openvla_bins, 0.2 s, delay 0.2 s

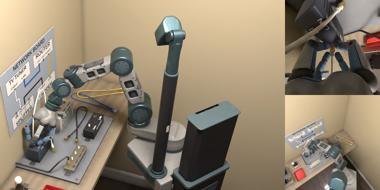R -472 195 1659, -48 86 15, 11 23 -97, 27, tips 0 -23 157, 23 0 157, 0 23 157, -23 0 157. Base. Camera 1312, 7 -79 -61

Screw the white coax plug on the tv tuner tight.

128 128 128 128 128 128 31 128 133 128 124 128 128 128 122 128 132 128 128 128 128 128
